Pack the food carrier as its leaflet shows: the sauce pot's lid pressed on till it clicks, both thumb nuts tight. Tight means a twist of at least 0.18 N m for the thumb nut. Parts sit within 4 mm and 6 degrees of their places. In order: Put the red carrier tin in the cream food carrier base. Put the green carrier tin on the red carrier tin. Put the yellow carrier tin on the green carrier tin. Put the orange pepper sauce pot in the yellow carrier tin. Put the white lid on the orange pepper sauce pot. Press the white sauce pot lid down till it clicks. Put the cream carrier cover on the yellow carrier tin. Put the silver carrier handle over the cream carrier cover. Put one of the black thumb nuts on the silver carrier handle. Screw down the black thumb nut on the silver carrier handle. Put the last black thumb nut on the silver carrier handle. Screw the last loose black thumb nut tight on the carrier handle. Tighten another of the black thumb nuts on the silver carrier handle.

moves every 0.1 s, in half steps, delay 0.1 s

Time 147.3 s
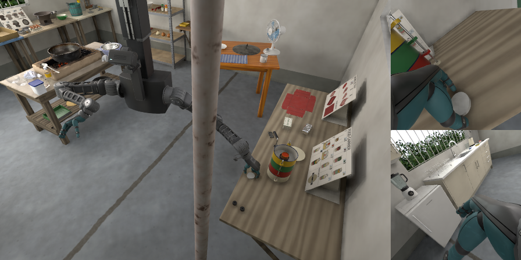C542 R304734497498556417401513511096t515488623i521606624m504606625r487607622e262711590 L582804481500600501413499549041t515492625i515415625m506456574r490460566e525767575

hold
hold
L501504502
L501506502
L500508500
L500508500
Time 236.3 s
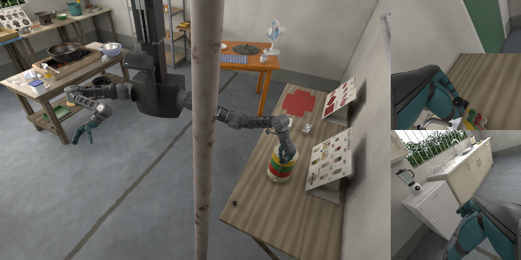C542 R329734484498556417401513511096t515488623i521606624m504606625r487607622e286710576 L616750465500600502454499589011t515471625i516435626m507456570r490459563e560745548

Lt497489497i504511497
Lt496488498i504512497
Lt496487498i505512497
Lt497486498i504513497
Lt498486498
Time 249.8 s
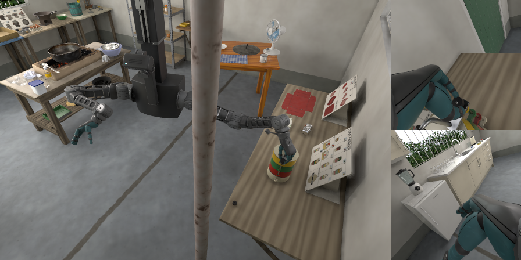C542 R329734484498556417401513511096t515488623i521606624m504606625r487607622e286710576 L616750465500600502454499589011t515472624i515436626m507456570r490459563e560745548

Lt497489498i503511497
Lt496489498i504511497
Lt496488498i505511497
Lt496487498i504512497
Lt497486498i503512497
Lt498485498i502512497
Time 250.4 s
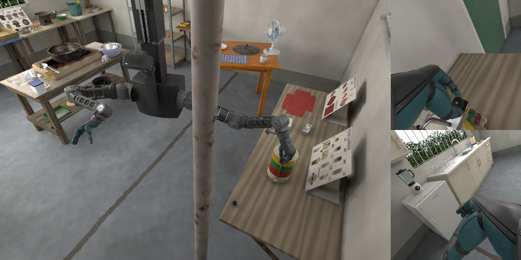C542 R329734484498556417401513511096t515488623i521606624m504606625r487607622e286710576 L616750465500600502454499589008t507470625i524439626m507456570r490459563e560745548

Li501512497
hold
Lt496498499i503499500
Lt495501499i505496500
Lt497502499i503495500
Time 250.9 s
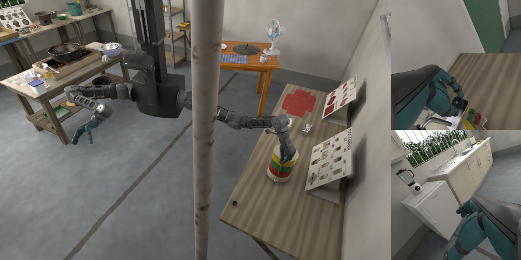C542 R329734484498556417401513511096t515488623i521606624m504606625r487607622e286710576 L616750466500600502454499589004t501468625i529442625m507456570r490459563e560745548

Lt503505500i497493500
Lt510507500i490493500
Lt514507500i486494500
Lt512503500i489498500
Lt507497500i494504500
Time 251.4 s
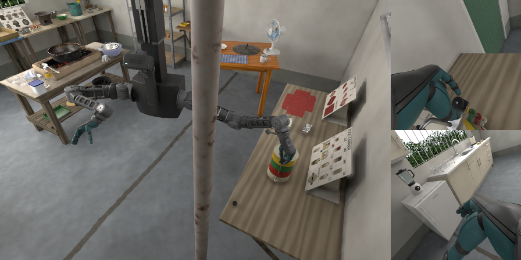C542 R329734484498556417401513511096t515488623i521606624m504606625r487607622e286710576 L616750465500600502454499589017t511475624i519431625m507456570r490459563e560745548

Lt503490499i499510499
Lt501487498i501513498
Lt498489498
Li502511497
Lt497489498i504511497
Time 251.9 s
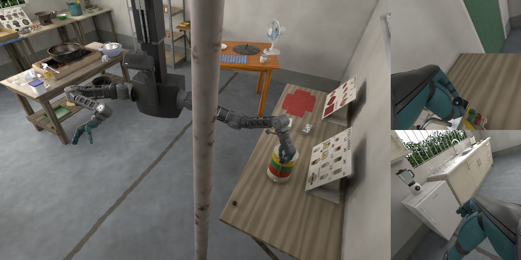C542 R329734484498556417401513511096t515488623i521606624m504606625r487607622e286710576 L616750465500600502454499589011t514471625i515435626m507456570r490459563e560745548

Lt496489498
Lt496487497i504512497
Lt497486497i504512497
Lt498486498i504513497
Lt499485498i502513497
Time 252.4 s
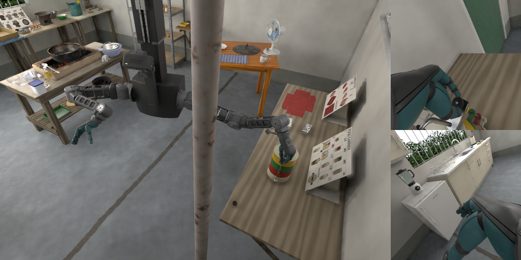C542 R329734484498556417401513511096t515488623i521606624m504606625r487607622e286710576 L616750466500600502454499589007t506469625i524439626m507456570r490459563e560745548

Li500512497
L500502500t497497500i503501500
Lt496500500i505498500
Lt497501500i504496500
Lt501504500i499494500
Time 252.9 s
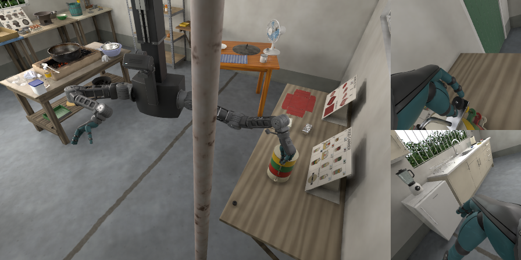C542 R329734484498556417401513511096t515488623i521606624m504606625r487607622e286710576 L616750466500600502454499589005t499468625i531440626m507456570r490459563e560745548

Lt508507500i492493500
Lt513507500i487493500
Lt513505499i487495500
Lt509499499i492501499
Lt504493499i497508499
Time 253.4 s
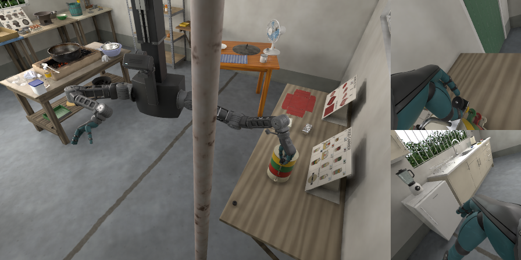C542 R329734484498556417401513511096t515488623i521606624m504606625r487607622e286710576 L616750466500600502454499589016t514475624i516431626m507456570r490459563e560746548

Lt502488498i501513498
Lt499489498i502512498
Lt498490498
Lt497490498i503511497
Lt497489498i504511497
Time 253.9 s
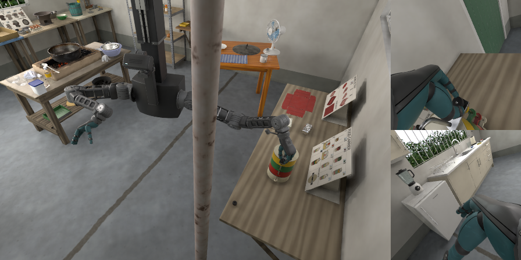C542 R329734484498556417401513511096t515488623i521606624m504606625r487607622e286710576 L616750465500600502454499589011t514471625i516435626m507456570r490459563e560745548

Lt496488498i504512497
Lt496487498i504512497
Lt497486498i503513497
Lt498486498i502513497
Lt500486498
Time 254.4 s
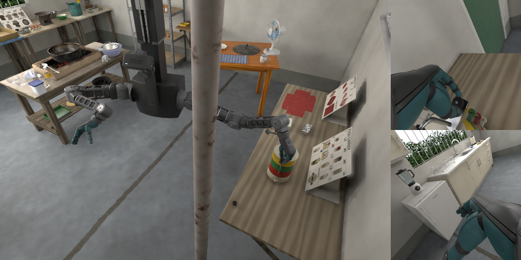C542 R329734484498556417401513511096t515488623i521606624m504606625r487607622e286710576 L616750466500600502454499589006t506469625i525439626m507456570r490459563e560745548

Lt497497500i503502500
Lt496499499i504499500
Lt495501499i504497500
Lt498502500i501495500
Lt505506500i496493500
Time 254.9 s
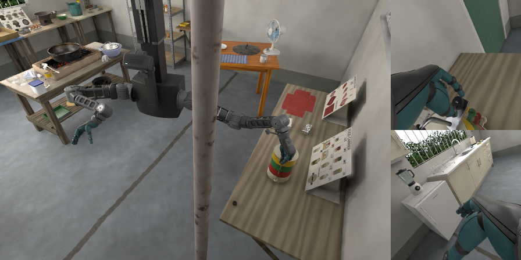C542 R329734484498556417401513511096t515488623i521606624m504606625r487607622e286710576 L616750466500600502454499589005t499468624i531439626m507456570r490459563e560746548

Lt512507500i489493500
Lt515506500i486494500
Lt511502500i490499500
Lt505496499i495505499
Lt502489498i499511498
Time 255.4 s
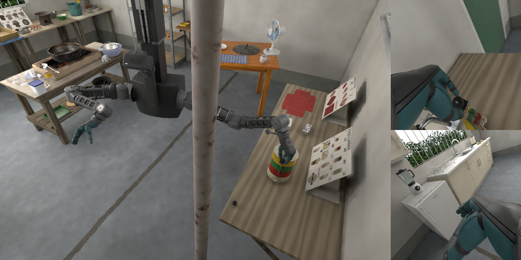C542 R329734484498556417401513511096t515488623i521606624m504606625r487607622e286710576 L616750466500600502454499589016t515475625i516432626m507456570r490459563e560746548

Lt501487498i501513498
Lt499490498i502512498
hold
Lt498490498i503511497
hold
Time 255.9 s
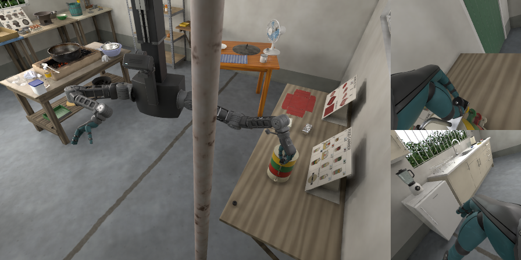C542 R329734484498556417401513511096t515488623i521606624m504606625r487607622e286710576 L616750465500600502454499589011t514471625i516435626m507456570r490459563e560745548

Lt498490497
Lt498489497i502511497
Lt498489497i503512496
hold
Li501511497
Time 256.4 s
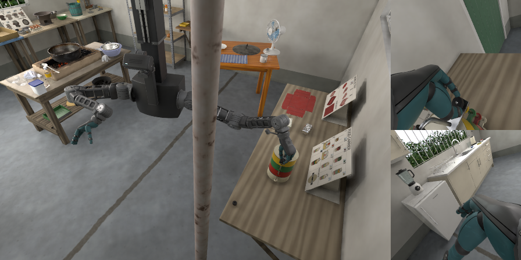C542 R329734484498556417401513511096t515488623i521606624m504606625r487607622e286710576 L616750465500600502454499589009t509470624i521436626m507456570r490459563e560746548

Lt499501500i501499500
Lt499504500i502496500
Lt499504500
Lt501503500i499497500
Lt504502500i495498500
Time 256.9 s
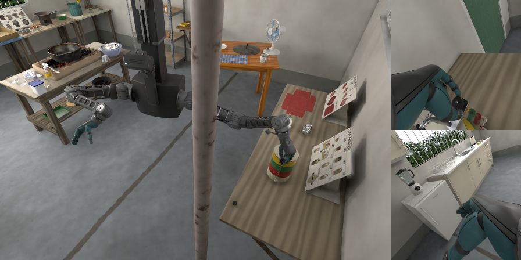C542 R329734484498556417401513511096t515488623i521606624m504606625r487607622e286710576 L616750466500600502454499589016t509475624i522432626m507456570r490459563e560746548

Lt506502500i493498500
Lt506500500i495500500
Lt504497500i498504500
Lt502491499i500509499
Lt501487498i501512498
